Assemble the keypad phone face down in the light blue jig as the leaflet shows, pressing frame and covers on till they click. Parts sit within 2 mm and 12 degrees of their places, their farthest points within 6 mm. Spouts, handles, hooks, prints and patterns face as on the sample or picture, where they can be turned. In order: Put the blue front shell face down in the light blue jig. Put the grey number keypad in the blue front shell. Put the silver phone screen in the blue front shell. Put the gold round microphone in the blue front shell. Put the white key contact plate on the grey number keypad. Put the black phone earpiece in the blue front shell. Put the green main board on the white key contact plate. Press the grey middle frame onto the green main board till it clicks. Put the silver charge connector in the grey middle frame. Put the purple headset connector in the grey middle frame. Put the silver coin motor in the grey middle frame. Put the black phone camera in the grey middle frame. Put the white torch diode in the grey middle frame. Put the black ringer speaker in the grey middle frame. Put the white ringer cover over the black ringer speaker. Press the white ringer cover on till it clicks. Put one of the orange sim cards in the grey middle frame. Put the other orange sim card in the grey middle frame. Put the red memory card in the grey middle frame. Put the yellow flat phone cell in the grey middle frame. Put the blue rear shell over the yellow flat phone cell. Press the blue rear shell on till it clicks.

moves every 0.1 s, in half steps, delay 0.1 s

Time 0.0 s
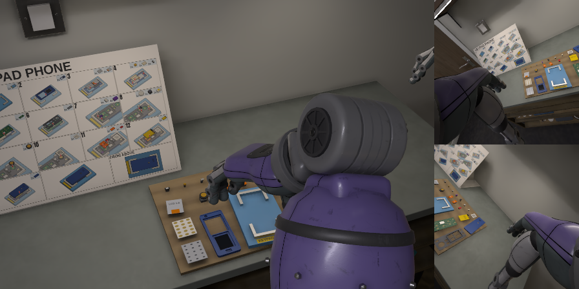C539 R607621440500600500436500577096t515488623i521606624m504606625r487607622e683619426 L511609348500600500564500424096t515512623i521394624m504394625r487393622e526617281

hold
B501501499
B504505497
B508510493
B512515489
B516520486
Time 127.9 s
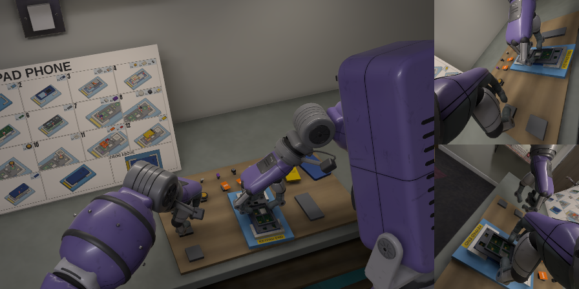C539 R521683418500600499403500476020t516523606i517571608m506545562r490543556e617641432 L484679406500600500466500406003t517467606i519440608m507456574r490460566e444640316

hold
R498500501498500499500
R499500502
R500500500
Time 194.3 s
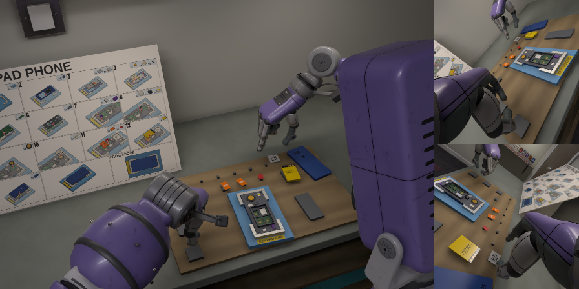C539 R533675465500600500404500474054t516502626i515598626m506544575r490540566e613641432 L488679400500600500483500401009t518471607i518436608m506457574r490460566e445639312

Rt500491498
Rt500496499
hold
hold
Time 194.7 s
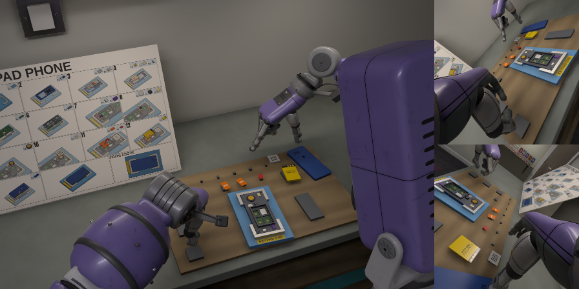C539 R533675465500600500404500474071t515488623i515604624m506544575r490540566e613641432 L488679400500600500483500401009t518471607i518436608m506457574r490460566e445639312

hold
R499506498499500498500t500504501i500496501
R498510499501502496500t500509501i500491501
R498508499501504496500t500511501i500488501
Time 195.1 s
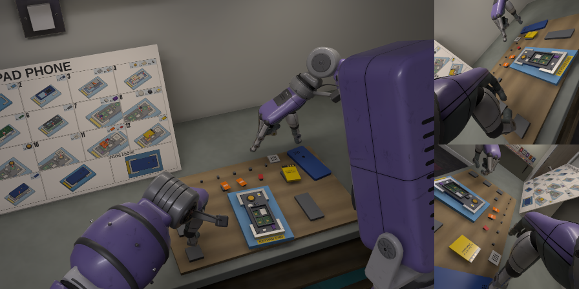C539 R533676465501600500403501474063t515492624i515597626m506544575r490540566e613641432 L488679400500600500483500401009t518471607i518436608m506457574r490460566e445639312

R499502498501504496500t500512500i500493499e501486498
Rt500511495e500490500
Rt500512489i500495491
Rt500512483i500490483
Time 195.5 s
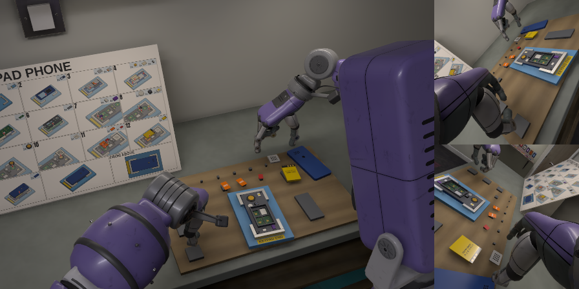C539 R533676465503600501403504476040t516510617i515585622m506544575r490540566e613640432 L488679400500600500483500401009t518471607i518436608m506457574r490460566e445639312

Rt501509486i501490483
Rt501511492i501491490
Rt501510497i502490497 L500500500
Rt500503499i501497499m500500499
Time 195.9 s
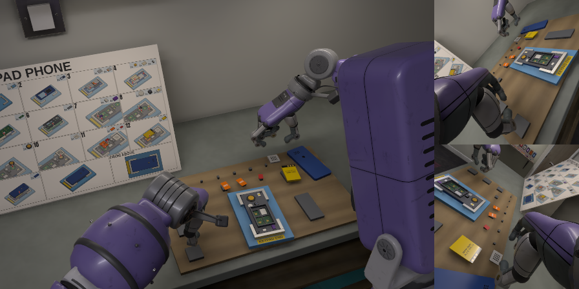C539 R533676465503600501403503476023t517521606i516574608m506544575r490540566e613639432 L488679400500600500483500401009t518471607i518436608m506457574r490460566e445639312

Rt500509497i501490496m500500497r500500498
R500506500t500499500i500496500m500499500r501500500
R500514500t500500501m500500501r500500501
R500520500t501500502r500500501
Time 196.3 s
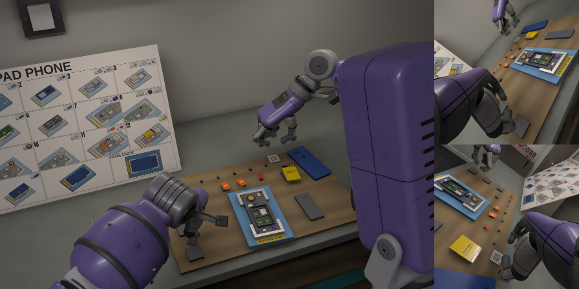C539 R533677465503600501403503476016t517524606i517568607m506543574r490540566e613640432 L488679400500600500483500401009t518471607i518436608m506457574r490460566e445639312

R500520500t500506498i501493497m500500499r500500499
R500522500t500501500i500499500m501500500r500500499
R500522500t500500501i500501500m500500501r499500500
R500524500t500498501i499504502m500500501r500500501
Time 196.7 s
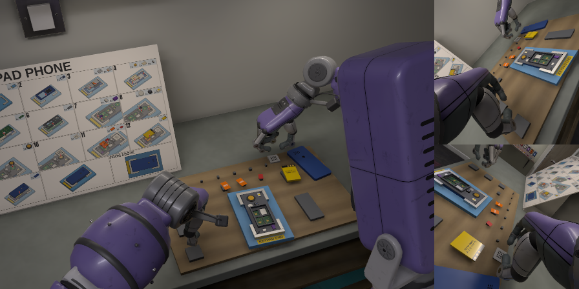C539 R533682465503600501403503476013t517526606i517566607m507543574r490540565e614643432 L488679400500600500483500401009t518471607i518436608m506457574r490460566e445639312

R500522500
R500514500
hold
hold
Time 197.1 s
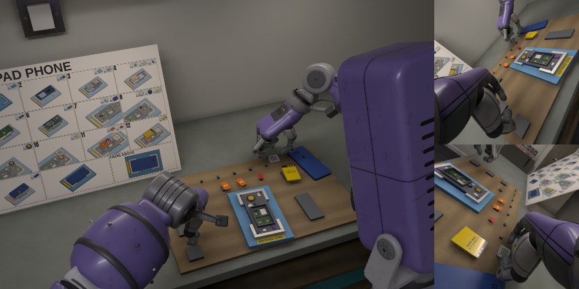C539 R533685465503600501403503476015t517526606i517568608m506543574r490540566e614644432 L488679400500600500483500401009t518471607i518436608m506457574r490460566e445639312

R500506500
R500512500
R500514500
R500512500
R500510500
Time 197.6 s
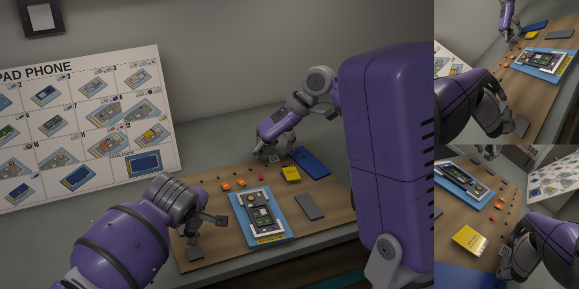C539 R533687465503600501403503476015t517526606i517568608m506543574r490540566e614646433 L488679400500600500483500401009t518471607i518436608m506457574r490460566e445639312

R500506500
hold
Rt500503500i500497500
Rt501505500i501495500
Ri501495500
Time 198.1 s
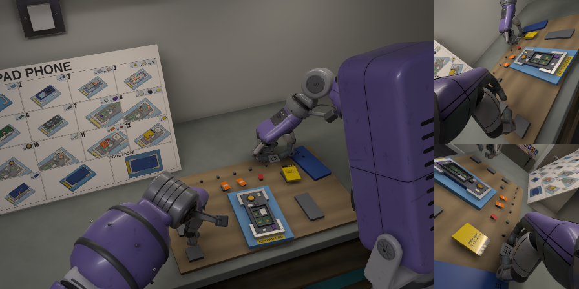C539 R533688465503600501403503476013t517527606i517567608m506543574r490540566e614646433 L488679400500600500483500401009t518471607i518436608m506457574r490460566e445639312

Ri501495500
Rt500499499i500498499
Rt500501499i500497498m500500497r500500497
hold
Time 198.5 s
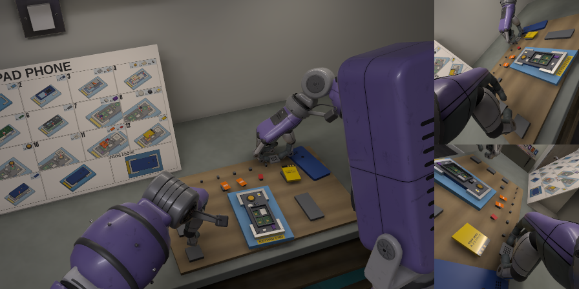C539 R533688465503600501403503476011t517527607i518564608m506543574r490540566e614646433 L488679400500600500483500401009t518471607i518436608m506457574r490460566e445639312

Rt500504499i500497499m500500497r500500497
Rt500503499m500500497r500500497
Rm500500497
Rm500500497r500501498
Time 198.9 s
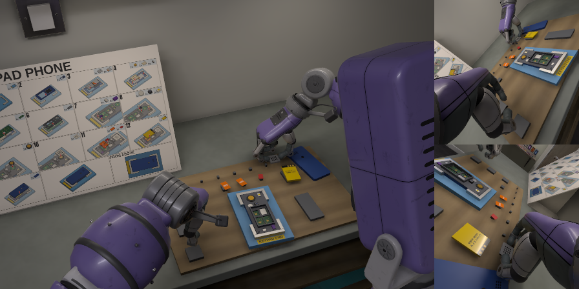C539 R533688465503600501403503476010t517528607i518564608m506543569r490540562e614646433 L488679400500600500483500401009t518471607i518436608m506457574r490460566e445639312

hold
R500498500
R500494500
R500480500
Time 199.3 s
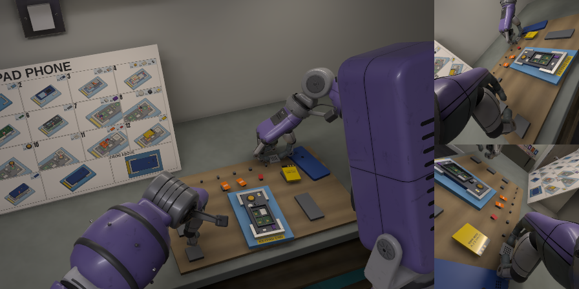C539 R533687465503600501403503476010t517528607i517564608m506543568r490541561e614646433 L488679400500600500483500401009t518471607i518436608m506457574r490460566e445639312

R499468498e496478499
R495462491
R491462482
R484474463
